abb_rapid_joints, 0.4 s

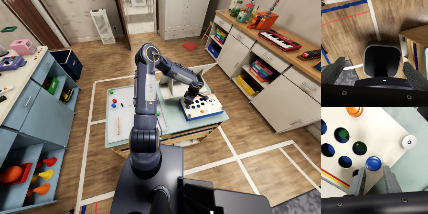R joints 84 38 -60 100 58 57 40, -172 -553 91, 0 0 -100, 44 90 0, 32. L joints -23 17 2 86 -19 86 28, 424 131 377, 0 0 -100, 0 -100 0, 110. Torso joints 473. Base. Head -83 57. Camera -21 -72 754, 7 -55 -83, -99 -12 0
T_ROB_R: MoveAbsJ [83.7,37.9,-59.9,99.7,58.0,57.1,40.4], vmax, fine, tool0;
T_ROB_R: g_MoveTo 32.4;
T_ROB_L: MoveAbsJ [-23.1,16.6,1.9,86.3,-18.7,86.2,27.7], vmax, fine, tool0;
T_ROB_L: g_MoveTo 110.0;
Set_torso [472.6];
Set_base [0.0,0.0,0.0];
Set_head [-83.1,56.5];

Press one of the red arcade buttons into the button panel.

T_ROB_R: MoveAbsJ [65.5,33.0,-66.4,107.6,55.1,52.6,50.9], vmax, fine, tool0;
T_ROB_R: g_MoveTo 42.4;
T_ROB_L: MoveAbsJ [-23.1,16.6,1.9,86.5,-18.7,85.9,27.7], vmax, fine, tool0;
Set_torso [473.9];
Set_head [-83.0,56.5];
